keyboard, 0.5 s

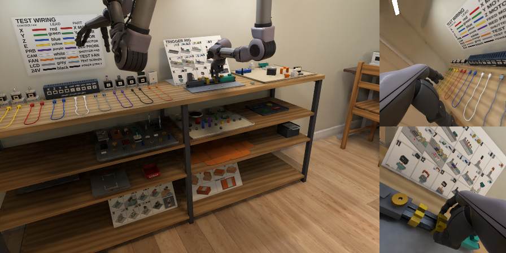R 140 345 1529, 1 100 1, -19 -1 98, 21, tips 15 21 124, 22 69 125, 5 45 63, -12 43 56, -28 40 51. L -418 96 1149, -25 97 -4, 97 25 -6, 96, tips 15 12 123, 26 -105 124, 5 -106 125, -16 -106 122, -40 -102 103. Base. Camera 1236, -2 39 92, 100 5 0

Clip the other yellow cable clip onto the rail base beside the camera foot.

R> d1 r4 z2 thumb -5 -29 8 index 2 28 9
